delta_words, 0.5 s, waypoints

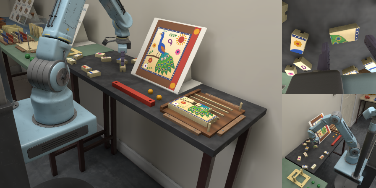R -82 396 1199, 1 100 0, 10 0 -100, 64. Base. Camera 443, 2 45 90, 100 -4 0

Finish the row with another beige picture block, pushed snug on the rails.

R down 24 near 1 tipaway 0
